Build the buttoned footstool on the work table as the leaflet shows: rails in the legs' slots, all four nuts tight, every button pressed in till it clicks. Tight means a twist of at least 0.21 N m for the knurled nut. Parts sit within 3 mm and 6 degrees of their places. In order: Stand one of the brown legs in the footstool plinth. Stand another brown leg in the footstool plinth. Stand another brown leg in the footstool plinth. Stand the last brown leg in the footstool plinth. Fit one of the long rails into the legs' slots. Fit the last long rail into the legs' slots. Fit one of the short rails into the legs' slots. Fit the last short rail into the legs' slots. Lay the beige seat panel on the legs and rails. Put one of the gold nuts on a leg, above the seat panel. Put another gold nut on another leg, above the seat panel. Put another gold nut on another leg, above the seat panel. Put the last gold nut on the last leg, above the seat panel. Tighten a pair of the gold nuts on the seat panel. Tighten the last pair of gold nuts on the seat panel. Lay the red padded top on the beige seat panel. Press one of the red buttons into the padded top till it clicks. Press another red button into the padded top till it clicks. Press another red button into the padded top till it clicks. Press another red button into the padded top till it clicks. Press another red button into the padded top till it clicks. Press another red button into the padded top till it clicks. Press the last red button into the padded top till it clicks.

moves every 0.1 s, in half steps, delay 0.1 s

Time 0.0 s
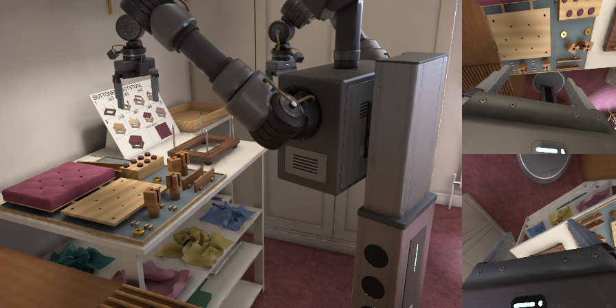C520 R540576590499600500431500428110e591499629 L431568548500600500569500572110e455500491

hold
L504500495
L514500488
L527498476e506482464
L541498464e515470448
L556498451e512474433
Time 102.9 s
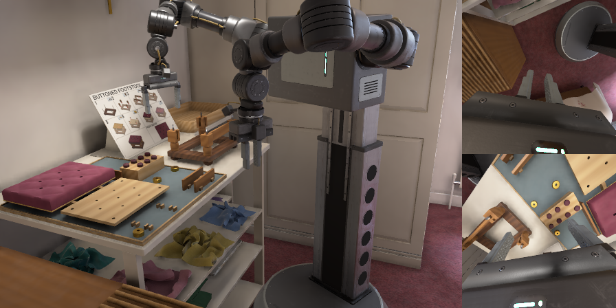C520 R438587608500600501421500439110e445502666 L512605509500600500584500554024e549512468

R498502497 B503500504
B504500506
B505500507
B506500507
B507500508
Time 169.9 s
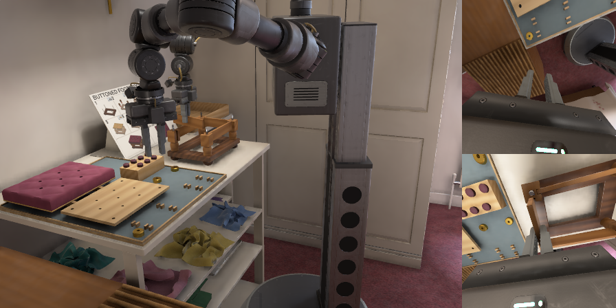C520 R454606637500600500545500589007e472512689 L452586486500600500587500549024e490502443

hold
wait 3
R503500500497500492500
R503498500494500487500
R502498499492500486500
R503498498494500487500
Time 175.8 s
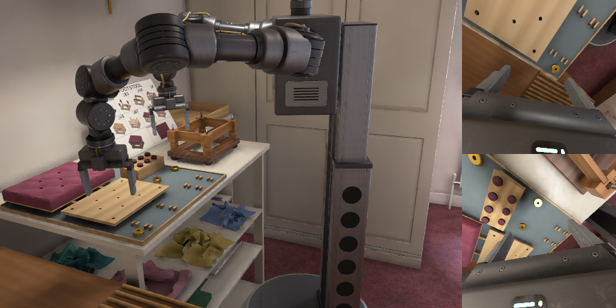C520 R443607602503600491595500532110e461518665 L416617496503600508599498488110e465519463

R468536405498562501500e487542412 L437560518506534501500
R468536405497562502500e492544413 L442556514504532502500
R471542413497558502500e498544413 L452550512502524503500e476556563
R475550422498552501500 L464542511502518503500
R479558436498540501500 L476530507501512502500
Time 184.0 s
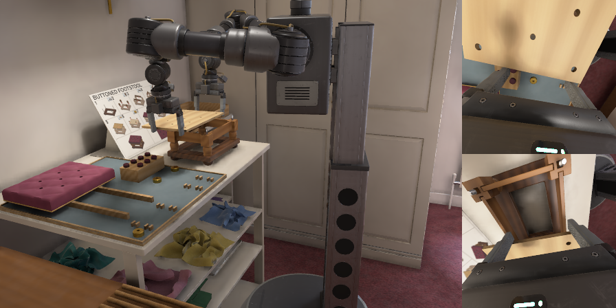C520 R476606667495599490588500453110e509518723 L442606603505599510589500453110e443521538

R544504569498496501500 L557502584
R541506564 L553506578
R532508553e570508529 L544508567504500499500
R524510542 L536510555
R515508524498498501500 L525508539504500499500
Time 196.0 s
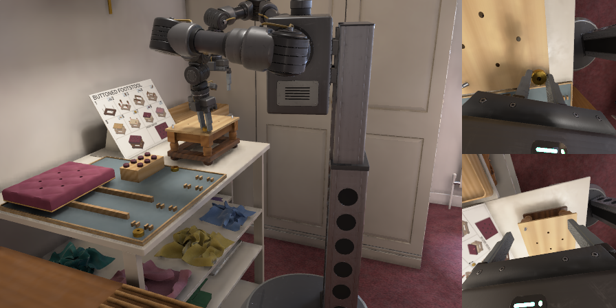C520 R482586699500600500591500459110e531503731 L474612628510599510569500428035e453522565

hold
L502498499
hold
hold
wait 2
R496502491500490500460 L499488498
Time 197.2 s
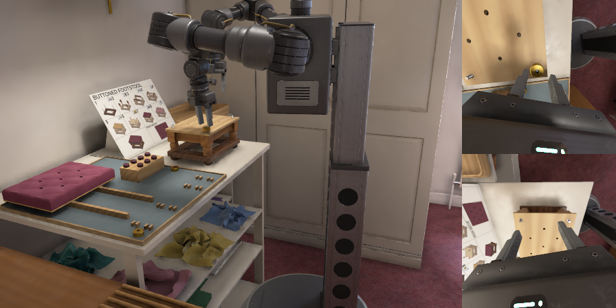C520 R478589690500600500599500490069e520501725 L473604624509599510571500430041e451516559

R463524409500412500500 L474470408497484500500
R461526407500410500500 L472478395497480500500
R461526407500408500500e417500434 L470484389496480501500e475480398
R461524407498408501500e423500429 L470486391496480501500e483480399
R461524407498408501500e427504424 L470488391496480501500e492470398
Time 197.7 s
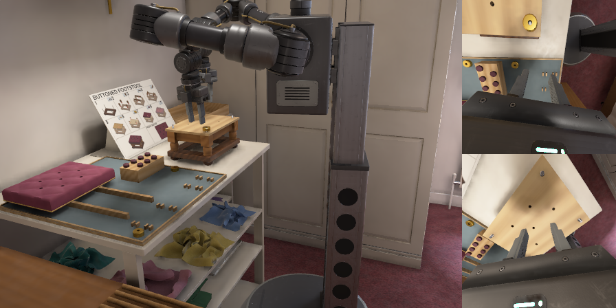C520 R468596666500600500575499566045e498501708 L466597598507599508582499442041e444510534

R463524409498410501500e431508424 L472488390496480501500e501464397
R461524410498410501500e436510420 L472486390496480501500e505470396
R460526408498410501500e440512415 L472486390496480501500e507482392
R461528407500408500500e445514412 L469488390496478501500e513490390
R461528407498408501500e450514408 L469488390497478502500e522494392
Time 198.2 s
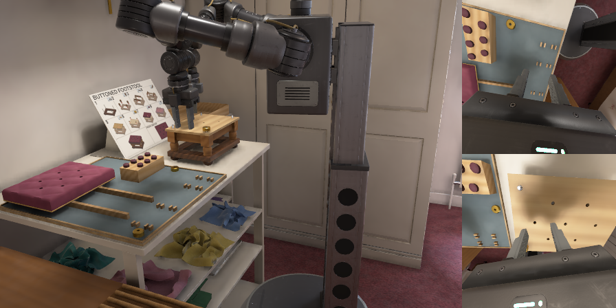C520 R457603642500600500502500600045e481504686 L458594569504600506591499459041e445504505

R464536411498412501500 L470488389497480502500e528494394
R464544415498414501500 L472486390496480501500e536482399
R469558421498420501500 L473488392496480501500e544476406
R470570430500428503500 L470486391496480501500e548484405
R476580441501440502500 L469486390496480501500e551498405
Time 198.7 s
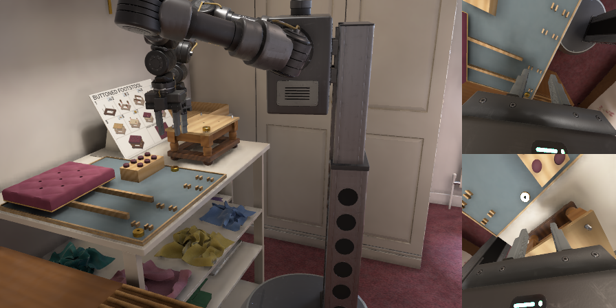C520 R448615619501600500431501572045e471512662 L450591540502600504597499477041e456501477

R478582452500452500500 L470488391496478501500e550506415
R486576466498466501500 L473488392494480502500e552494429
R491562480498478501500e493554476 L474488401495482503500e552492439
R496544491498488501500e496548491 L478488417497484502500e545498449
R499528498498494501500e498532501 L483492434497486500500
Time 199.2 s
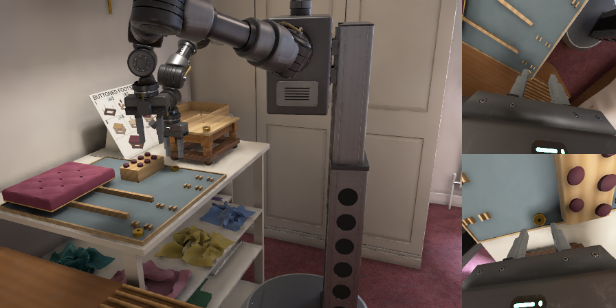C520 R444634608501600500410501544045e468527650 L443588512500600502600500495041e469501458

R498514501e499518506 L487494453497492500500
L490496473498494501500
L496498488
L499500496
hold
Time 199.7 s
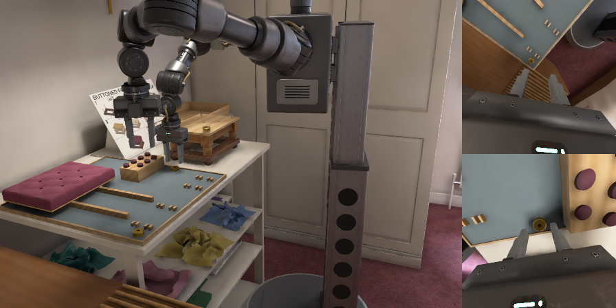C520 R444637608500600499409500542045e468529651 L440587503500600501600500501041e472501454

hold
hold
hold
R498514501
R498530501
R500538500
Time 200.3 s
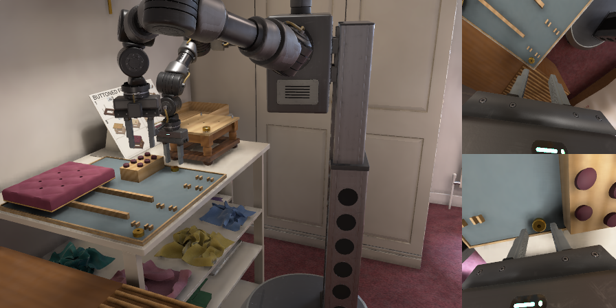C520 R443639609500600499410500543045e468531651 L440586503500600501600500501041e472501454

R498532501501500502500
R500520500
R500508500500500500476
R500504500
hold
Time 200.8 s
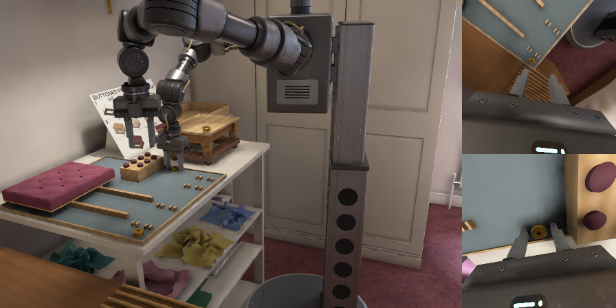C520 R443644608500600500410500543042e468535649 L440586503500600501600500501041e472501454

hold
R501500502
hold
hold
R500500500500500500490
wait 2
R500486500
R500470500
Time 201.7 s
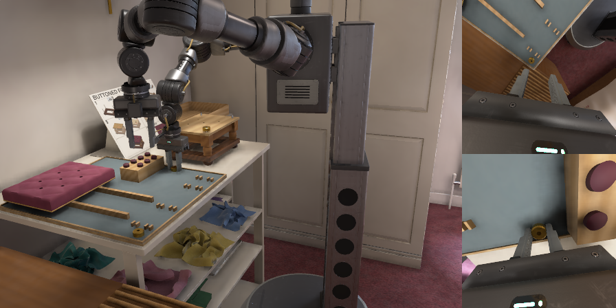C520 R443644609500600500409500543029e468535650 L440586503500600501600500501041e472501454

R500462500
R501466502
R501480502
R500492500
hold
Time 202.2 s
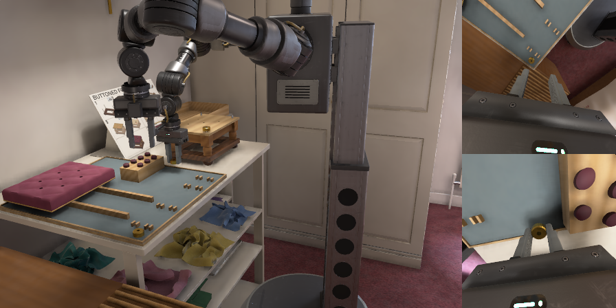C520 R443637609500600500410500543029e468529651 L440586503500600501600500501041e472501454

hold
R502490506
R504478512500502500500
R506462523500504500500
R509450533500506500500
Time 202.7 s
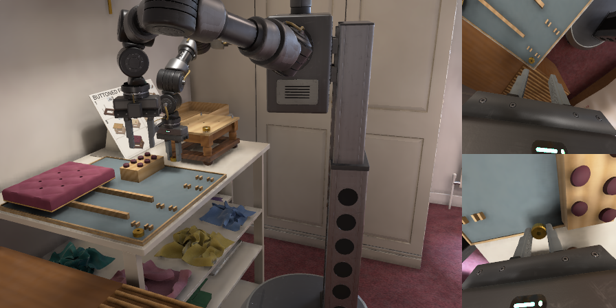C520 R444633611500600500410500544029e468526654 L440586503500600501600500501041e472501454

R510434542500508500500
R513422550502510499500
R516420557502510499500
R517424566500512500500
R520434577499514498500
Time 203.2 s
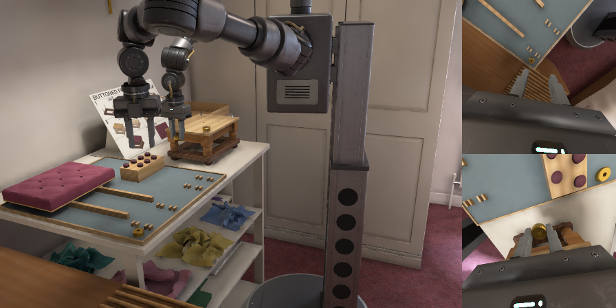C520 R447614625499600500414499552029e473511670 L440586503500600501600500501041e472501454

R523448584500514497500
R524462593502516499500
R526474599500518500500
R527482601500518500500e554484584
R527484604500518500500e558486579
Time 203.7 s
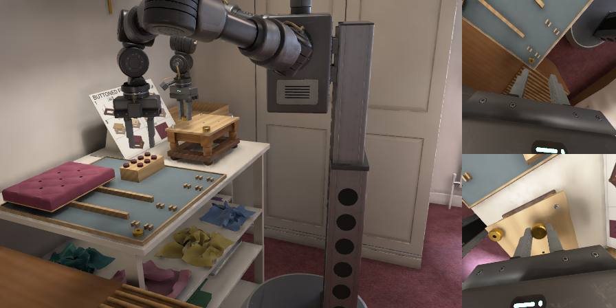C520 R454604649499600500423500564029e485503692 L440586503500600501600500501041e472501454

R528486605502520499500e560492578
R527488604502520499500e560496575
R527492604500518500500e564514577
R527490604500518500500e567518575
R526494596500518500500e563512561
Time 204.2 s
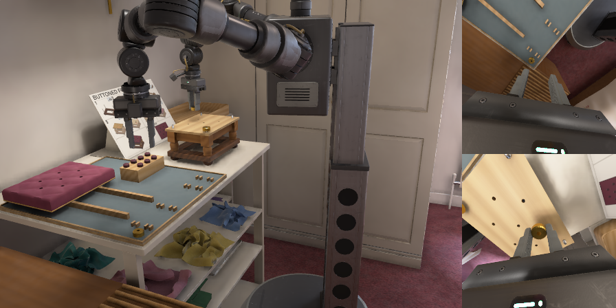C520 R461601677500600500435500576029e502504713 L440586503500600501600500501041e473502454

R523498589502516499500
R520500574502512499500
R515502556502510499500
R508506536500508500500
R505506524
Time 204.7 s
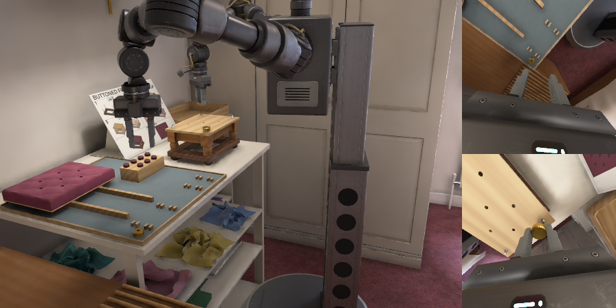C520 R465601694500600500444500583029e512506722 L440586503500600501600500501041e473502454

R502504510
hold
hold
hold
hold
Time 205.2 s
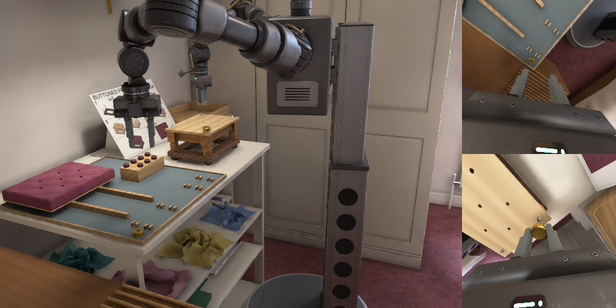C520 R466602696500600500445500583029e514507723 L440586503500600501600500501041e473502454

hold
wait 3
R497512500
R493524497
R493530497e488530501
R493526497e493532505
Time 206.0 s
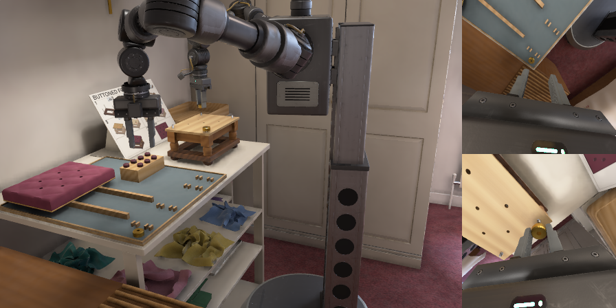C520 R465606695500600500445500583029e512510723 L440586503500600501600500501041e473502454

R497522500
R500516500
R502514499
R499512498
hold
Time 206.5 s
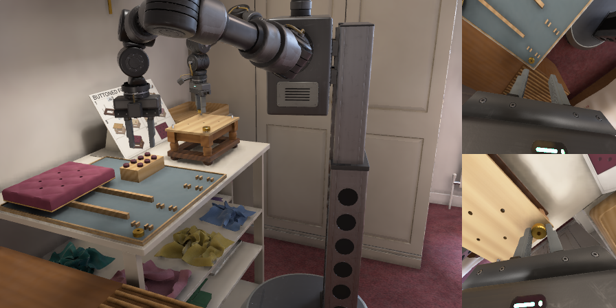C520 R464611695500600500445500583028e511514723 L440586503500600501600500501041e473502454

hold
hold
hold
R502504499
R500508500
hold
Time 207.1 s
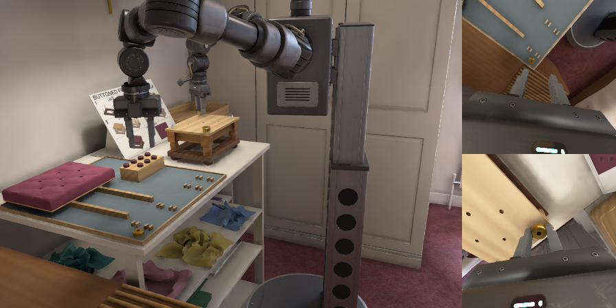C520 R464612695500600500445500583028e511515723 L440586503500600501600500501041e473502454

hold
hold
R501504502500500500514
R501502502500500500513
hold
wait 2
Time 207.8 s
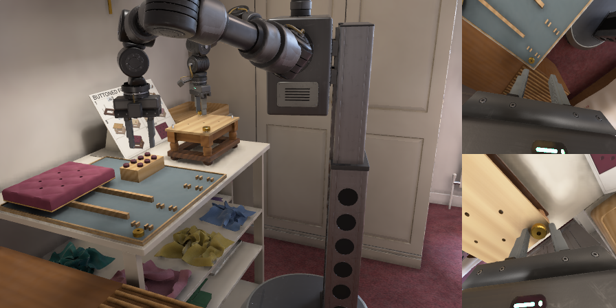C520 R464612695500600500445500583041e511515723 L440586503500600501600500501041e473502454

hold
hold
hold
R502492499 L499510498500498500495
R503482500 L498524494
R511468502 L495542489503494500500
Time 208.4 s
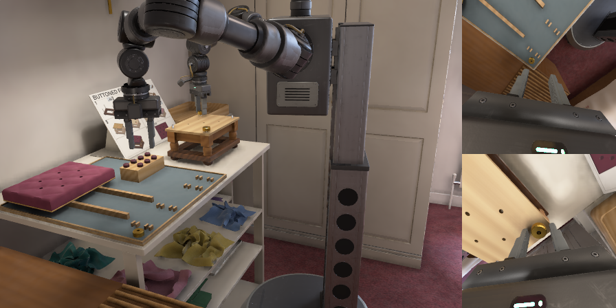C520 R464611696500600500445500583041e511514724 L440589503500600501600500502039e472503454

R520456503500498500500 L492558486506490501500
R531444505 L492578481508488501500
R539438507500496500500 L489590478508486501500
R547438508500496500500 L487600475508484501500
R550442509499496498500e549468514 L487600475510486503500e509574479
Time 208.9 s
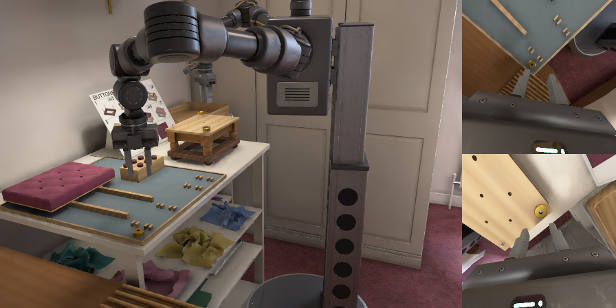C520 R473596697499600500443500582041e522507728 L437610498500600507599499513036e472517449

R546452509500496497500 L488600476508486504500e509574481
R536462506502496499500 L489594478507486503500e506564488
R525474504 L489582481507488503500e504546495
R515486504 L491564487507492503500
R507494503499500498500 L494544492504494502500
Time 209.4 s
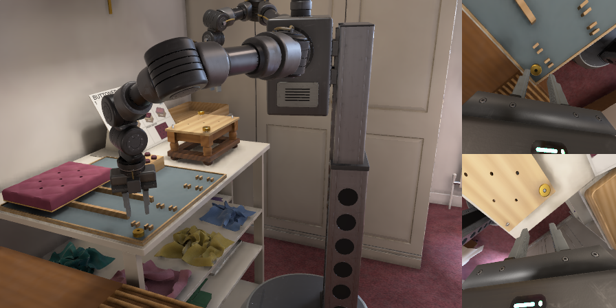C520 R482587698500600501441499580041e531503730 L434633492497599513597500524036e473531447

L498528497
L499512498
hold
hold
hold
hold
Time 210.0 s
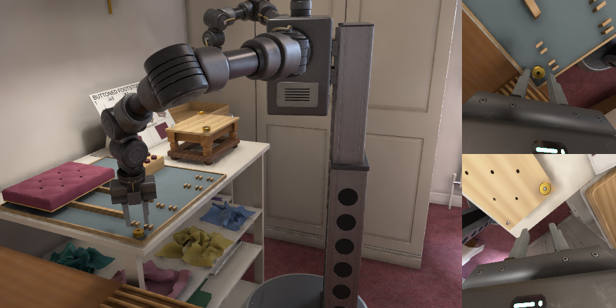C520 R482587699500600500441500580041e531503730 L434636492497599514597500525036e473533447

hold
L498514501
L498530501
L498536501
L500532500e496526505
L500518500e502520499
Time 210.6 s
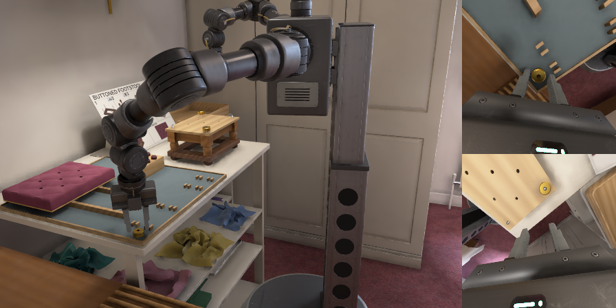C520 R482587699500600500441500580041e531503730 L434642492497599513597500525036e472537448

L502508499500500500485
L500502500
hold
hold
hold
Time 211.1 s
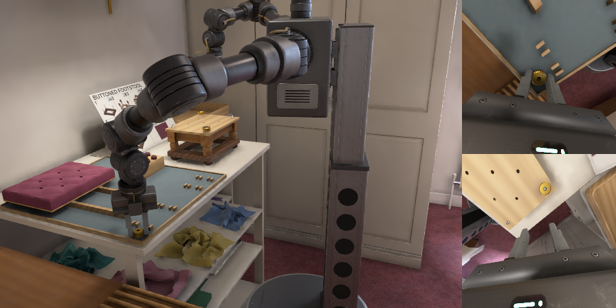C520 R482587699500600500441500580041e531504730 L434644492497599513597500525029e472538448

hold
L500502500500500500490
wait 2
L500480500
L500460500
L500450500
L501454502
L501470502
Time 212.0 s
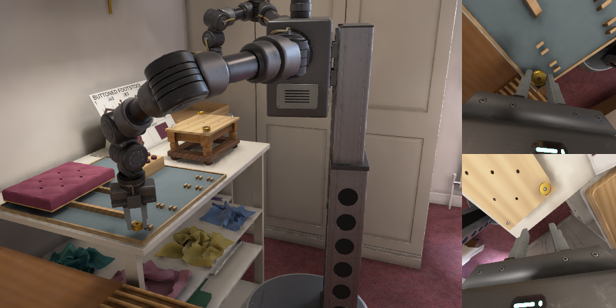C520 R482587699500600500441500580041e531504730 L434636492496599514597500525029e474535446

hold
hold
hold
B500500499
B500500492
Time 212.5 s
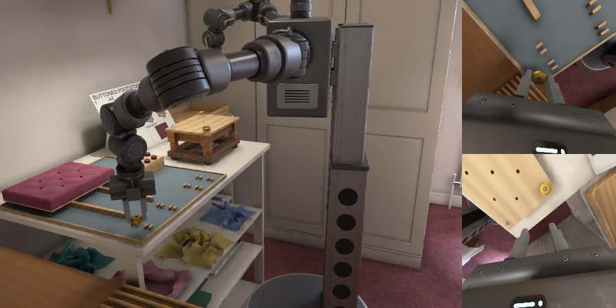C520 R482587699500600500441500580041e531504730 L434634492497599514597500525029e474534446

R501500502 B500500479
R502500503 B500500463
L500498503 B500500450
L499498506 B500500439
R504500502 B500500432
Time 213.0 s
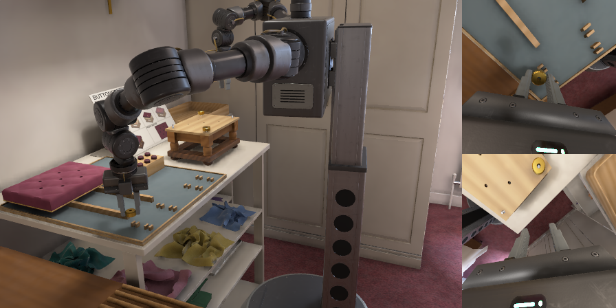C520 R494587706500600500449500586041e546504733 L426634505498599514599500516029e462534455

R503500500 B500500427
B500500426
B500500428
B500500433
B500500443
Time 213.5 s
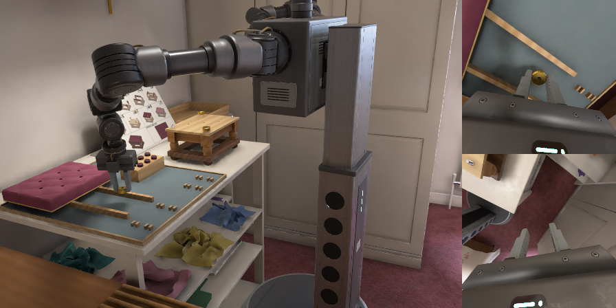C520 R534587722500600500475500597041e595504732 L411634549502599514599500487029e429534494

B500500454
B500500467
L500500497 B500500482
R496498498 L499500496
hold
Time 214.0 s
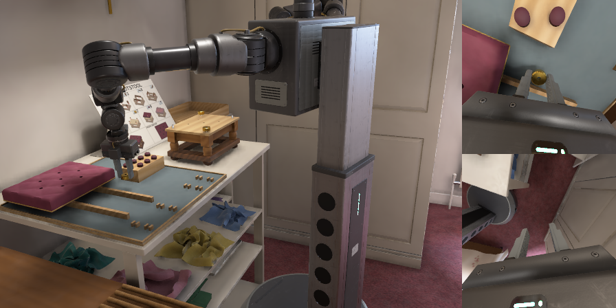C520 R553587725500600500488500599041e611504728 L408634569504599513597500474029e421534509

R497500500
hold
hold
hold
hold
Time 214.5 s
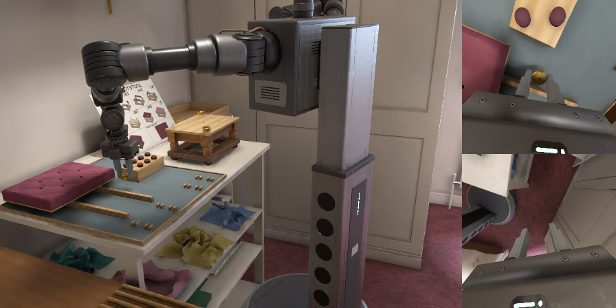C520 R552587725500600500488500599041e611504728 L408634569504599513597500474029e421534508

hold
L506494505500502500500
L514486517500504500500
L526478533500508500500
L537472545500512500500
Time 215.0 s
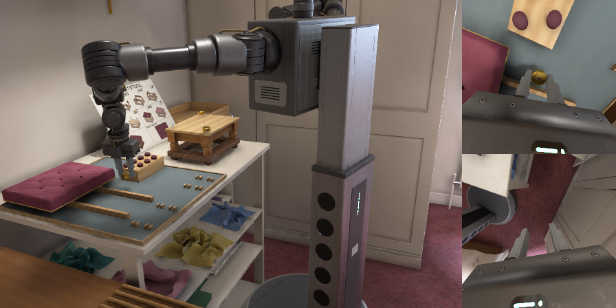C520 R552587725500600500488500599041e610504728 L410632571504599513596500472029e420533510

L549466559498518501500
L558462569500520500500
L565462579499522498500e483478576
L569464581499522498500e485470589
L570464585500524500500
